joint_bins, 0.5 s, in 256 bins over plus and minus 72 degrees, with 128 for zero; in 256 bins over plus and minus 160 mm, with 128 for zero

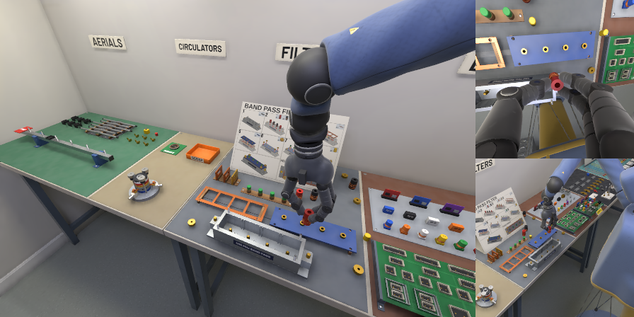R joints 131 15 -118 124 -65 28 -65, 561 -26 144, -3 -17 -99, -21 -96 17, 11, tips 0 -17 177, 15 17 178, -15 17 178. Torso joints 595. Camera 139 25 577, 78 27 -57, 32 -95 0

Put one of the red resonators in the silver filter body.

124 122 132 137 133 120 136 0 128 128 128 128 128 128 128 128 128 129
